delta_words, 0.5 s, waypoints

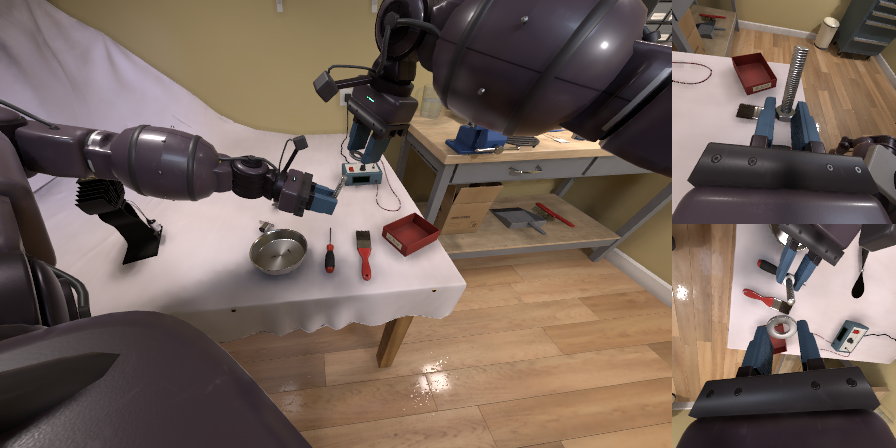R 52 161 395, -24 96 13, -55 -24 80, 32. L -13 285 407, 94 34 -2, -2 -1 -100, 22. Camera 473, 0 65 76, 100 0 0

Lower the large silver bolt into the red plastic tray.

R left 6 down 12 away 2 tipaway 0 close 32 L right 9 up 23 near 11 cw 7 tipright 4 close 22
